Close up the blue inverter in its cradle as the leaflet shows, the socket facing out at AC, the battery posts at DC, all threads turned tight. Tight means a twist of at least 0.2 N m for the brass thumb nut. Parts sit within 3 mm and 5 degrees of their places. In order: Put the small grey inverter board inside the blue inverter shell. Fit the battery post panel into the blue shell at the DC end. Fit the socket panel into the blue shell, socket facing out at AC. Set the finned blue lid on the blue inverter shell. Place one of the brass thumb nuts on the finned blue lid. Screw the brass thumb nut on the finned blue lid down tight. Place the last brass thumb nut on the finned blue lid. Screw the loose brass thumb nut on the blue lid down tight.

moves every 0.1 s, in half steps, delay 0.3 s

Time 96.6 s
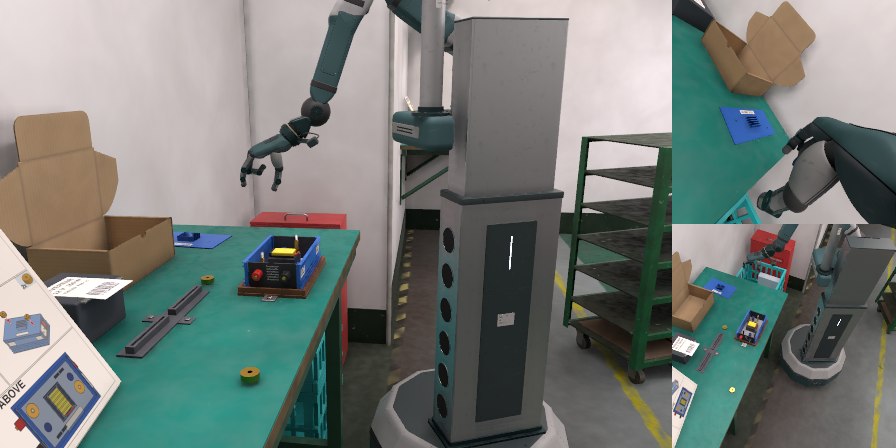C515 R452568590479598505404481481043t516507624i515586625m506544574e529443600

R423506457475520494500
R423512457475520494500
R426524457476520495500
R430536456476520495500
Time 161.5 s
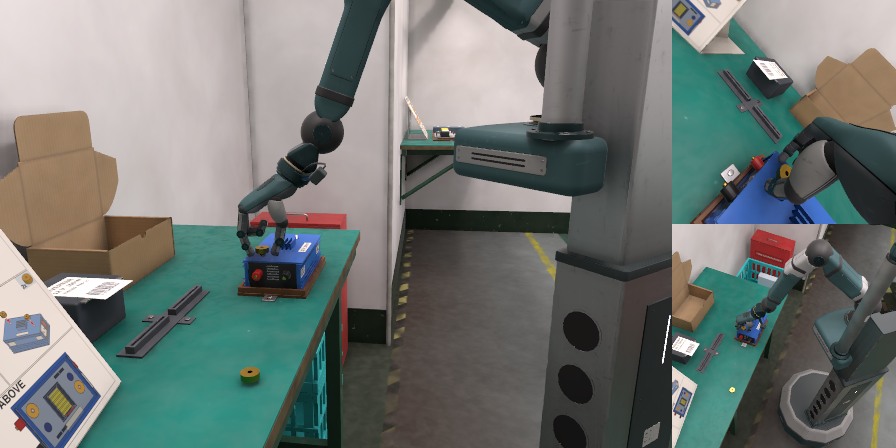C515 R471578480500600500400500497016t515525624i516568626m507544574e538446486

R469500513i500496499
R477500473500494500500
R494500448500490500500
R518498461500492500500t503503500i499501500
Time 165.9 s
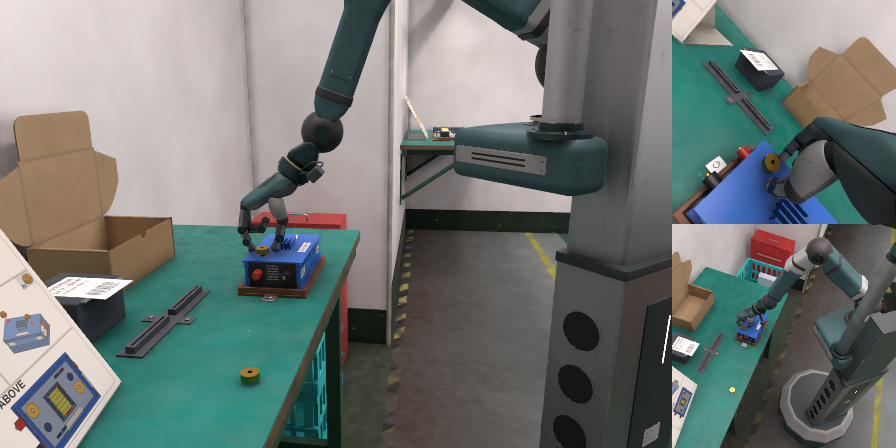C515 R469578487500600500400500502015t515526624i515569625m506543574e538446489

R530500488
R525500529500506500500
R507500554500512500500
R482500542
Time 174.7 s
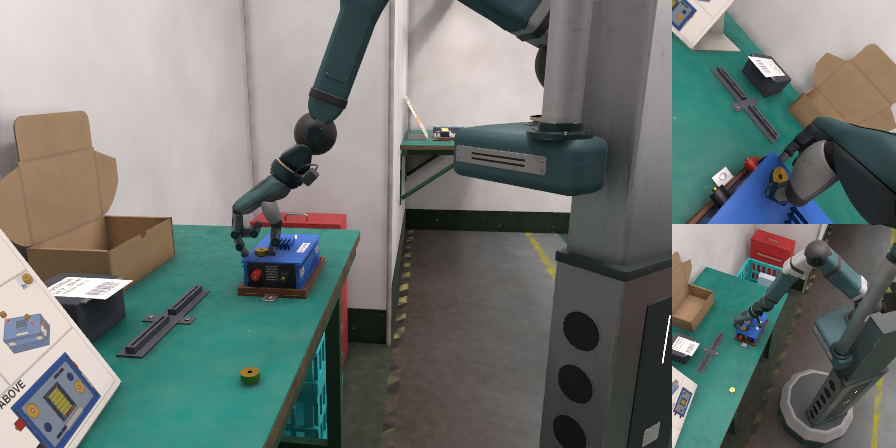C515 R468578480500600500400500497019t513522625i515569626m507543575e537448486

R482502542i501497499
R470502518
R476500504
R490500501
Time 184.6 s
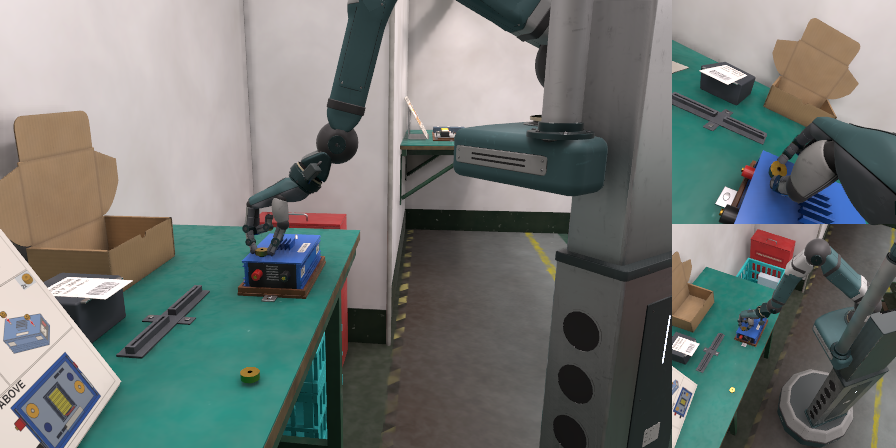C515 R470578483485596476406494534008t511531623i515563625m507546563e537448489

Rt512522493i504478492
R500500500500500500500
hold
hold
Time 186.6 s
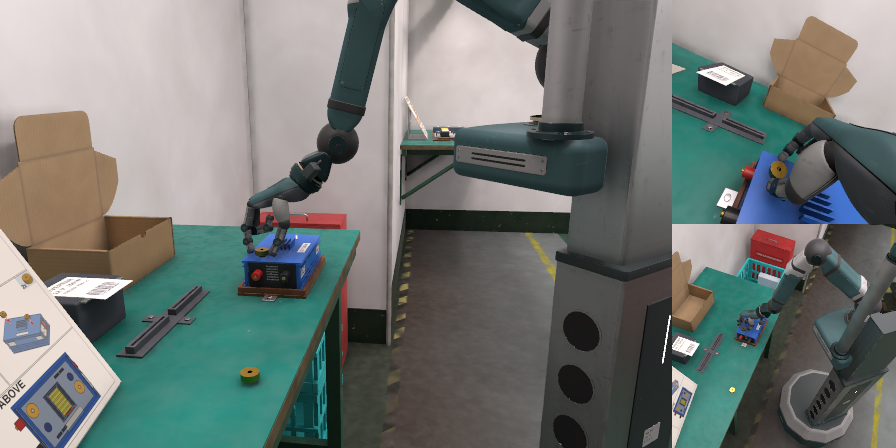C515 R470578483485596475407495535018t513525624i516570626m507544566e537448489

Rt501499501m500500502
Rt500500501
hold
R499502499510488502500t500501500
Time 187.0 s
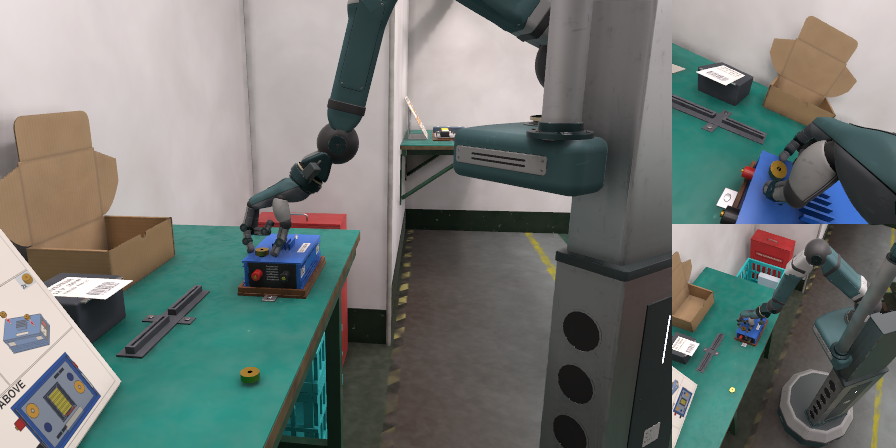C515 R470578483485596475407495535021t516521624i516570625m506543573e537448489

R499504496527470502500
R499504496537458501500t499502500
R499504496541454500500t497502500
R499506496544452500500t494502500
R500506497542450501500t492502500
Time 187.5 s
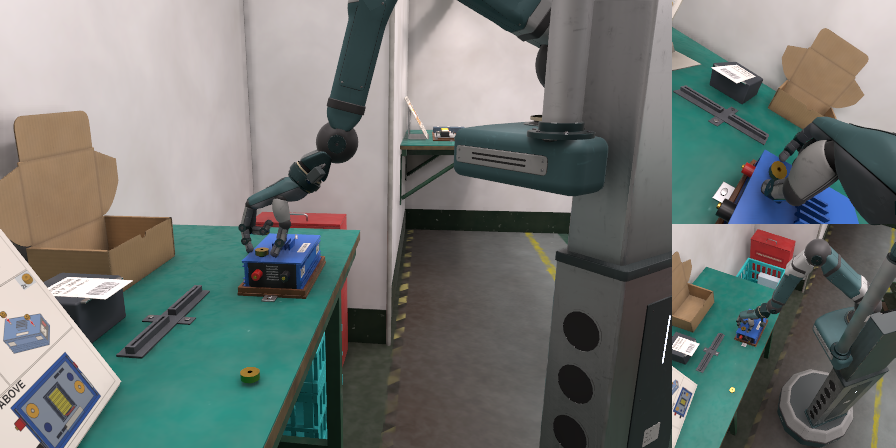C515 R470578483487598485403490521021t519521625i516570625m506543574e537448488

R503508494542452501500t493500500
R502508493542452501500t493499500
R500506497531464501500t495497500
R499504499514482500500
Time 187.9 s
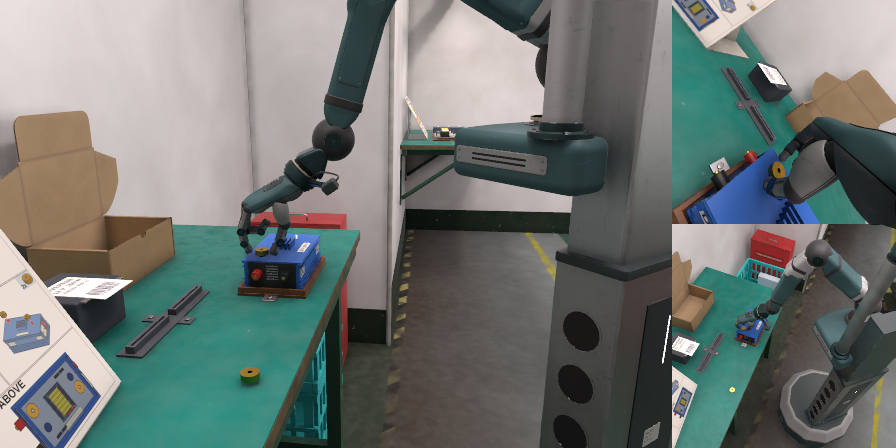C515 R470578483487598512402490482016t517526624i516570625m506543574e537447486

Rt500497501
Rt501497501
Rt502500501i499501501
R503500500t504506500i500497500
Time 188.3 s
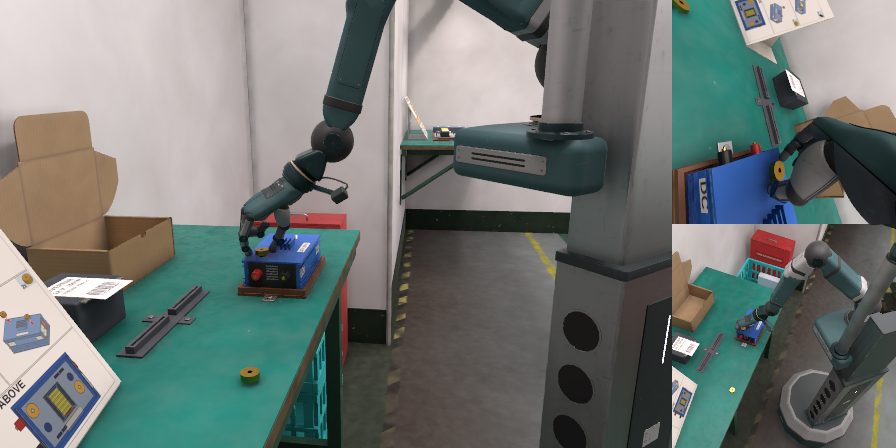C515 R470578483483595527408495461017t511524624i516570625m506543574e537447485

Ri500496500
R503500500500500503500t504506500i500494500
Rt503505500
R500500500500500500500t502500500i500495500
Rt502502499i500498499
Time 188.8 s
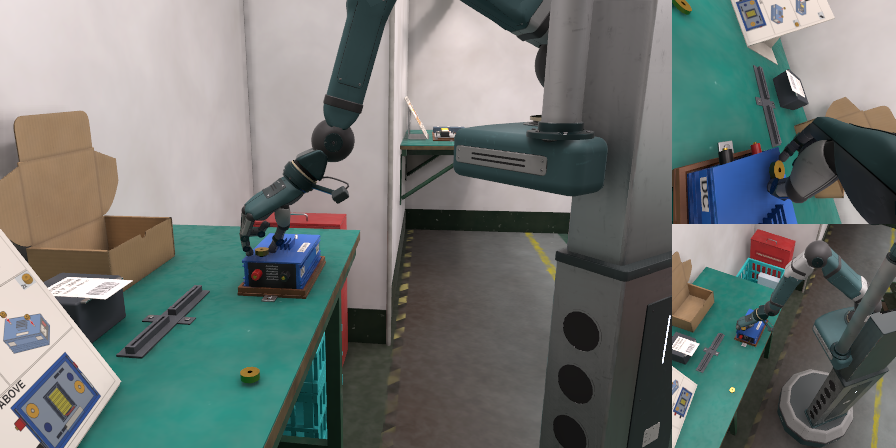C515 R470578483483595527408495460013t513528625i515569625m506543574e537447485

Rt502511497i501490497m500501499
Rt503520494i502483494m500500497
R500500500493508498500t503514496i502488497
R499500501485518495500t503511497i502491498m500500497
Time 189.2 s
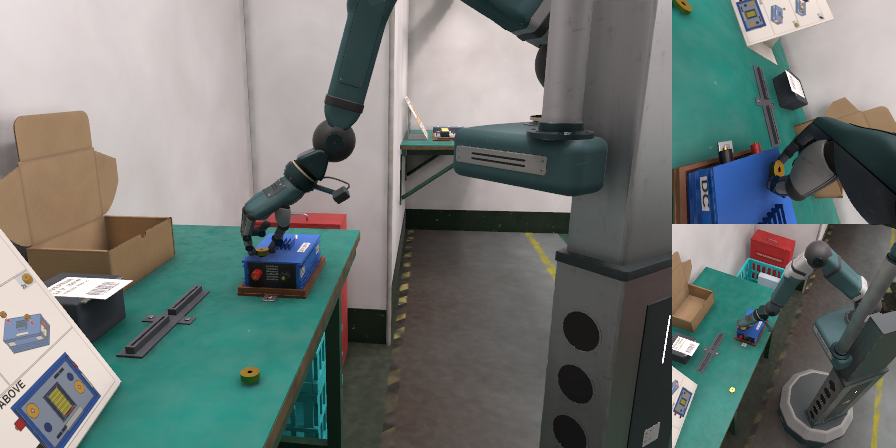C515 R470578483482595527408494460011t513528625i515565626m506543574e537447485

R498498504480524494500m500500497
R498498504479526495500t504513497i501488497m500500497
R498500504479526495500t504515496i501486496m500500497
R498500504480524497500t506518495i502484495m500500497
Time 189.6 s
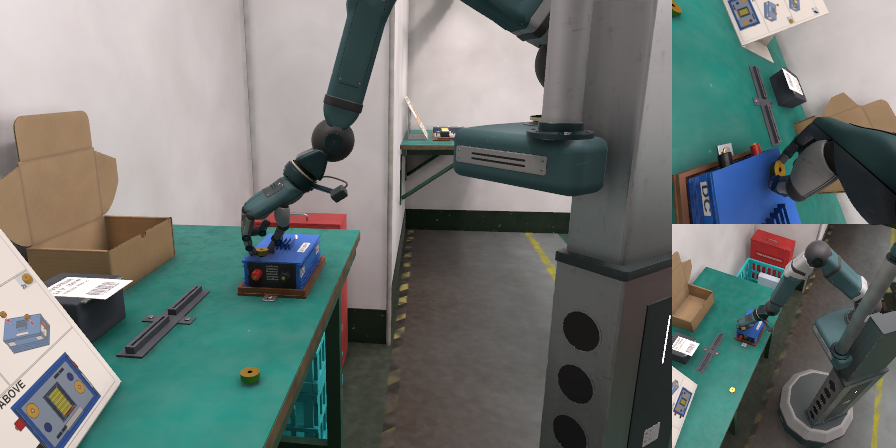C515 R470578483486596523406494467009t512530624i516564625m506543571e537447485

R500500506482522498500t507521494i503482494m500500497
R500500506484520498500t508523492i503480492m500500497
R500500506486518500500t508524492i502479492m500500497
R500500506487518501500t509523492m500501498
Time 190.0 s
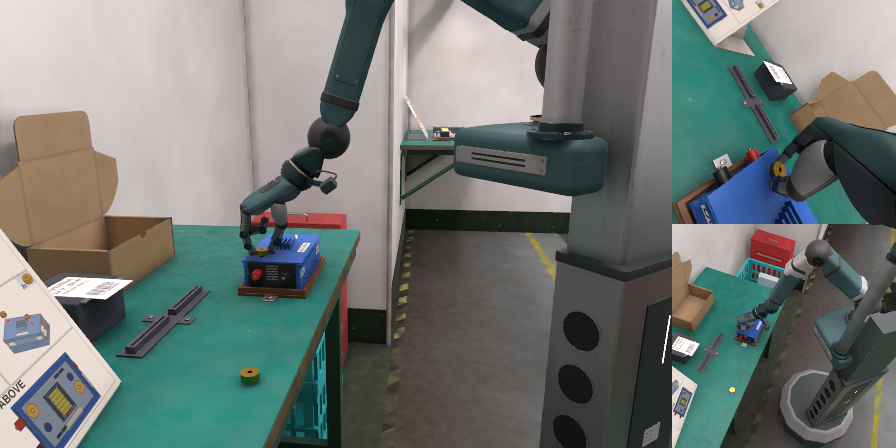C515 R470578483492599510401494486009t511530624i516564625m506543567e537447486

R501500504489516500500
R500500506489516500500
R501500507487516501500
R503500506489516503500t512524492m500501499
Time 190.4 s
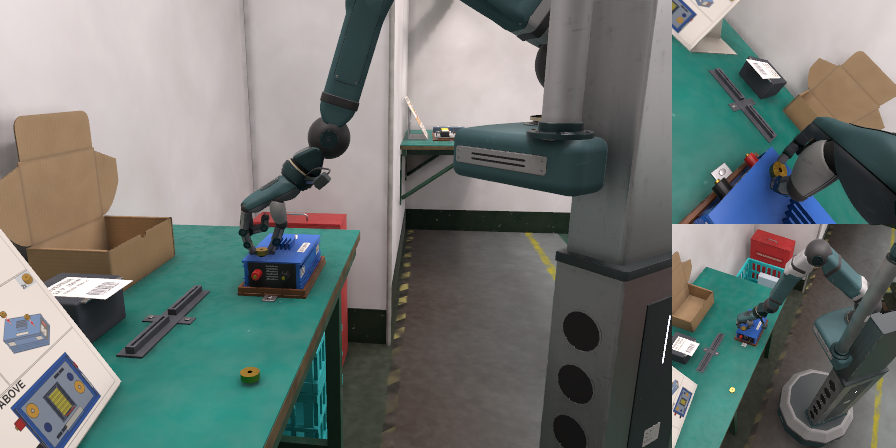C515 R470578483493600500400493500008t509531624i515564625m507544564e537447487

R503500506489516503500
R501500504489516503500
R500500503489514503500
R500500503489514503500
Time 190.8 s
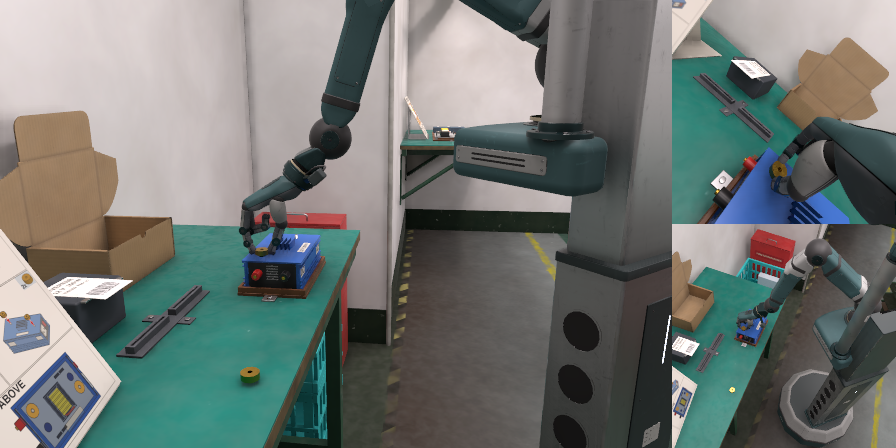C515 R470578483492599491401493512008t509531624i515564625m507545563e537447488

R500500503489514503500
R500502503489514503500
R500502503487514504500
R500502500487516504500
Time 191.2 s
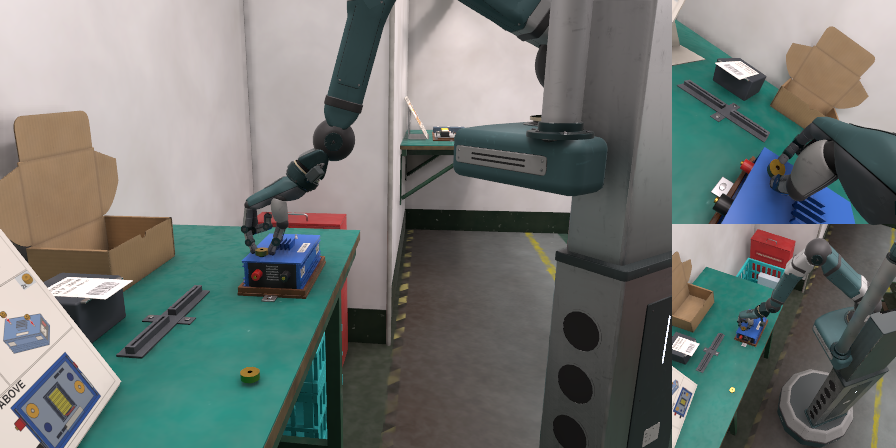C515 R470578484490598484403494523008t511532624i515564625m507545562e537447489

R500502500490512504500t511522492
hold
hold
R500500500500500500500t513521492
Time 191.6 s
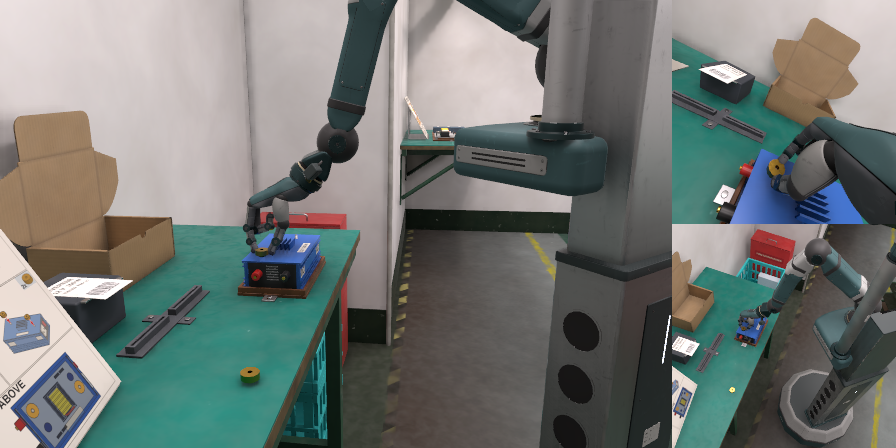C515 R470578484486596476406494534007t509533623i515564625m507545562e537448489

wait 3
Rt511517495i503483495
Rt504506498i501494498
Rt500499500i500501500
R499500499t500497500i500503500
Rt501495500i500504500
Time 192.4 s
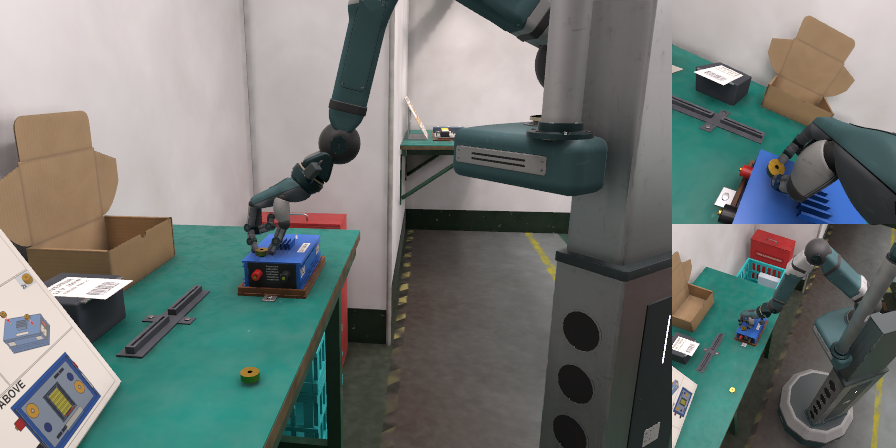C515 R470578484484596475407494536007t510533623i515564625m507545562e537448489

Rt504492501i500506500m500499505
Rt506491501i500503500m500499506
Rt506492501m500500506
Rt505494501m500500506
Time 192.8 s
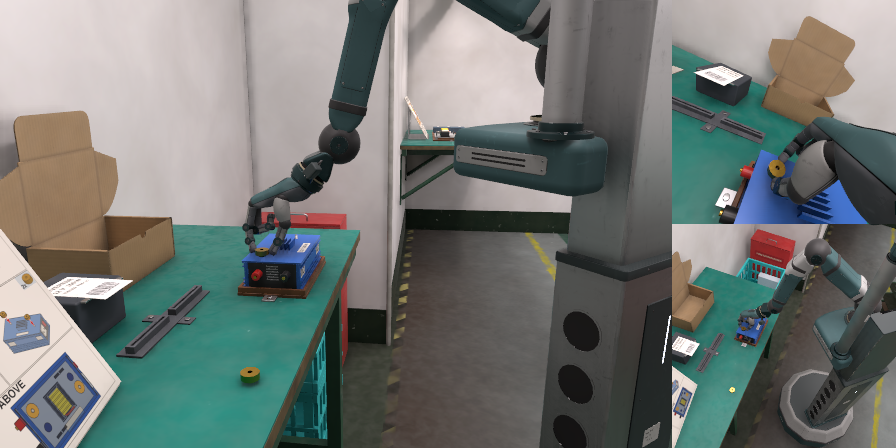C515 R470578484484595475407494536013t510529623i515568625m507545562e537448489

Rt504496501m500500505
Rm500499504
Rt501500500m500500502
Rt500501500m500500502
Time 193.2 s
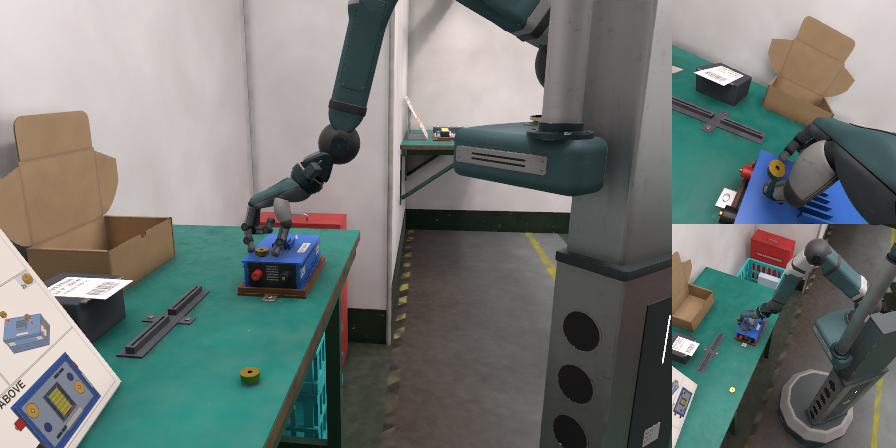C515 R470578484484595475407494536022t516521624i515571625m507544571e537448489

R500500500503498500500t499502500
R499500499516482502500t498502500
R497500494531464501500t498502500
R497502494540454498500t496503500
R497502494541452500500t495503500
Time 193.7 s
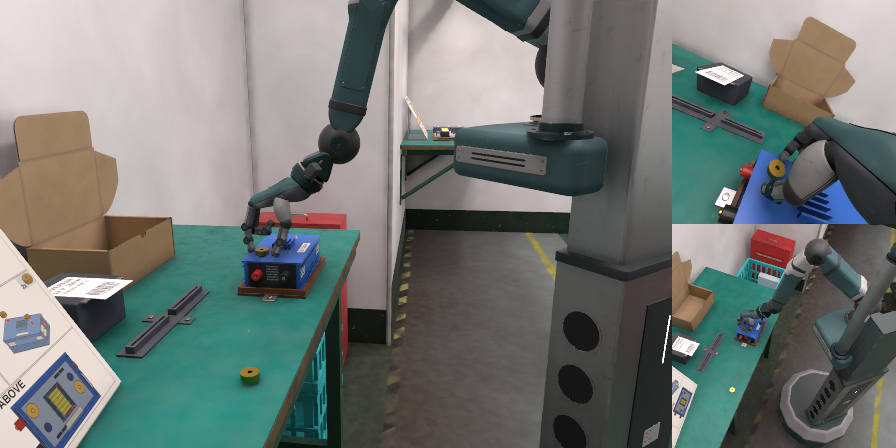C515 R470578484485596477406493534022t518520625i515571625m507544574e537448489

R499504493542452501500t495502500
R500504492542452501500t495501500
R502506493542452501500t495499500
R500506494540454501500
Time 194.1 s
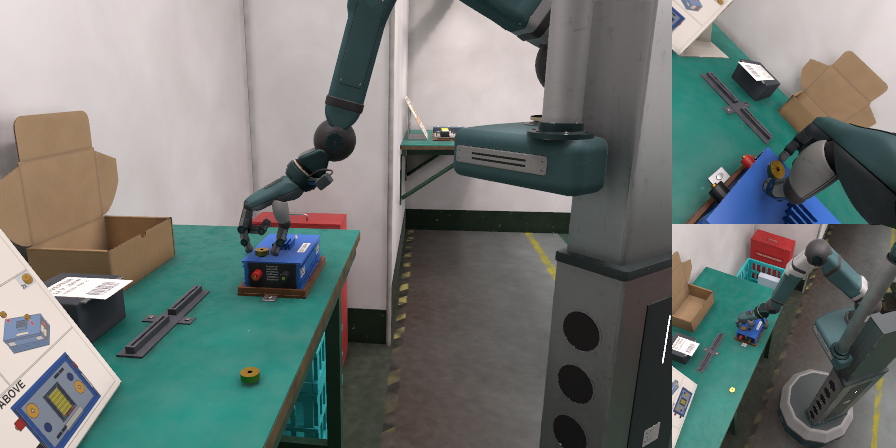C515 R470578483488599501401488498018t517524625i515571625m507544574e537447487

R502504496525470501500t498497500
hold
R501500499501498501500t501497500
R500500500
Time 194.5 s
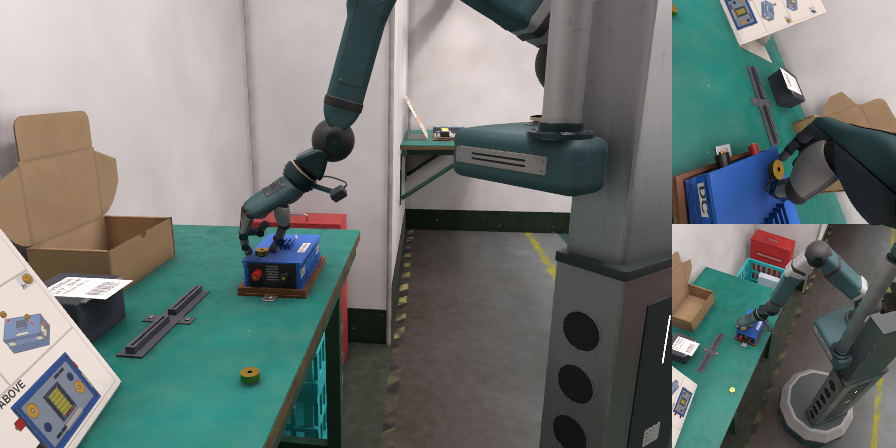C515 R470578483483595525407494463017t513525624i515571625m507544574e537447485

Rt502504500i500496500
R501500499
R500500497501498499500t503505500i500496500
R500500497t502504500i500495500
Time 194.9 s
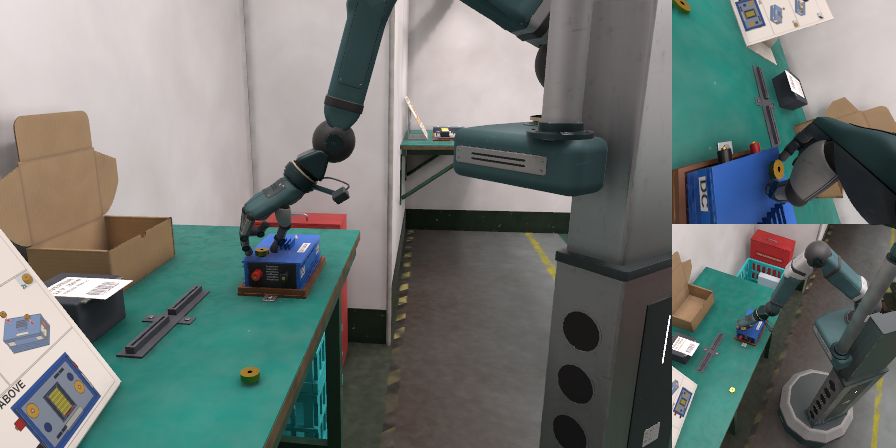C515 R470578483482595527408494461020t513523624i515571625m507544574e537447485

R500500497500500500500t502504500
R500500500t501504500i500495500
R500500500t501503499i500497499
Rt502511497i502489496m500500498
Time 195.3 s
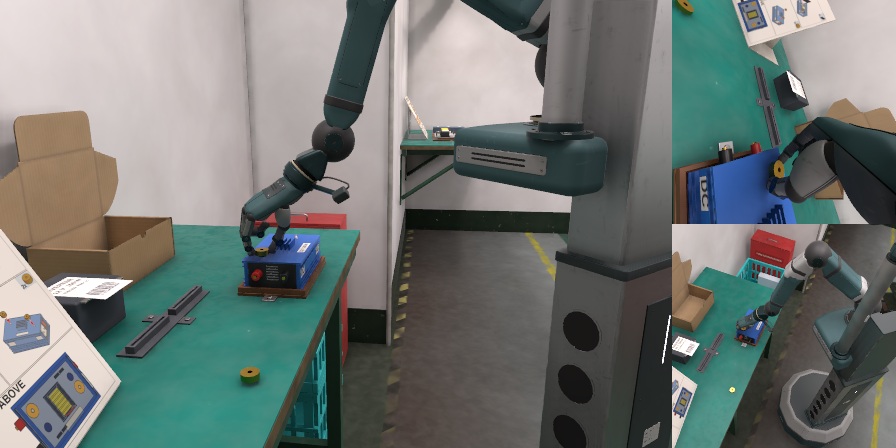C515 R470578482483595527409495460012t514528624i515565625m507544574e537447485

Rt502520494i503481493m500500497
R499500501492510497500t503523492i504479492m500500497
R500498503483520494500i503479492m500500497
R498498504479526495500m500500497
R497498503479526495500t503519494i502480493m500500497
R498498504480526497500t505521493m500500497
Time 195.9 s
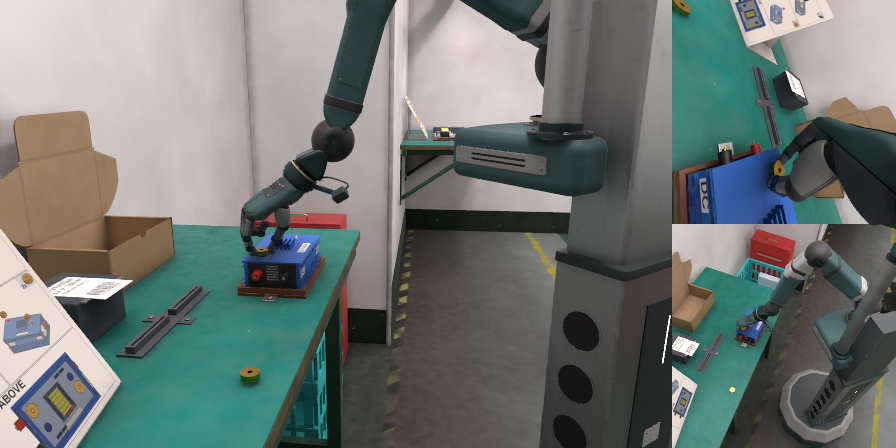C515 R470578483484596525407495463009t514530624i516563625m507544572e537447485

R500498506482524498500t507522492i504479492m500500497
R500498506482522498500m500500497
R500500506484520498500m500500497
R500500506486518500500
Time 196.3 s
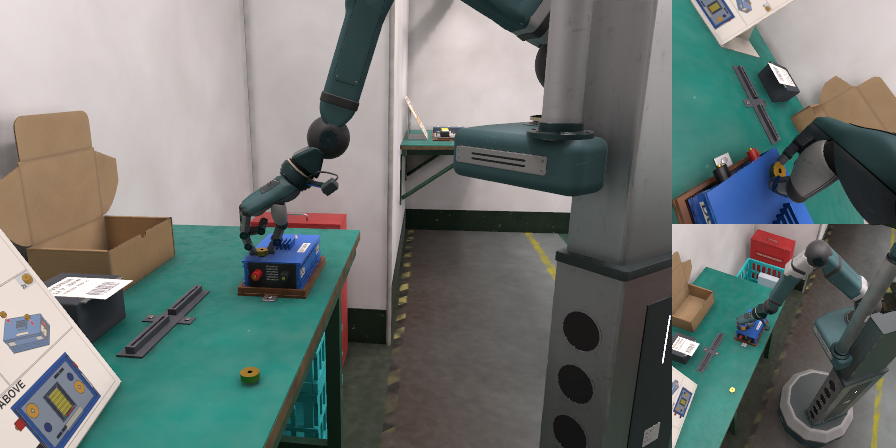C515 R470578482492599512402494482008t511530624i516562625m507544568e537447486

R501500504489516500500t509522493m500501497
R501500504489514500500
R501500504489516500500t511522493
R501500504487516501500
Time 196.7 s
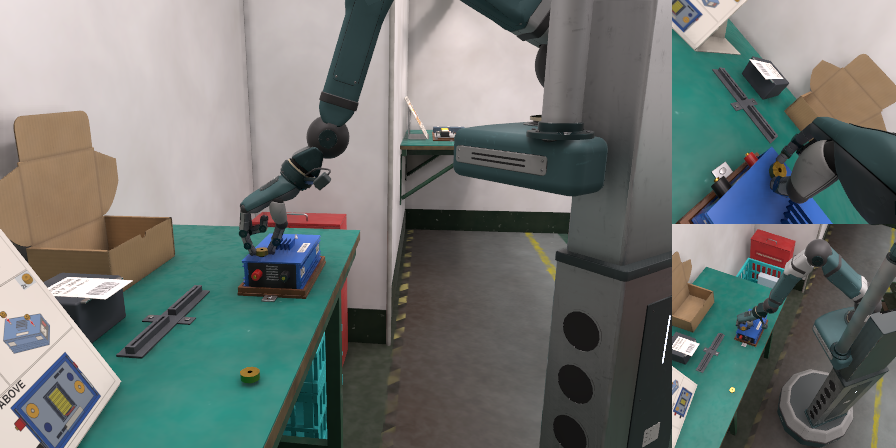C515 R470578483494600501400494498008t510530623i518562625m507544565e537447487

R501500504489516503500
R501500504489514503500
R503500506489514503500t512522492
R503500506487516501500
